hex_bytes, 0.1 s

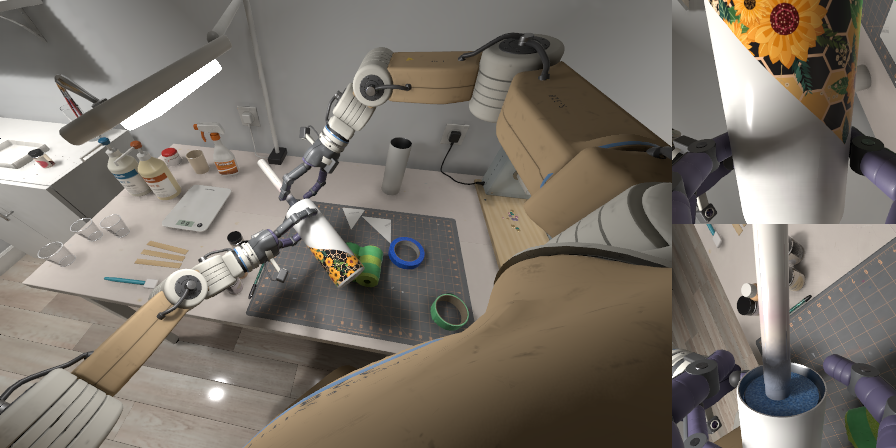R -93 411 438, -55 81 -20, 59 55 60, 63, tips 0 -43 146, 0 36 146. L -61 441 381, 78 1 63, -17 96 20, 64, tips 0 45 145, 0 -36 146. Camera 1428, 0 76 64, 100 0 0

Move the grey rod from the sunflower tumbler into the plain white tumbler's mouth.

7F77F982D7FB8007F3A8180084C8008007D08008037FE8028008008009B3800800800800800800
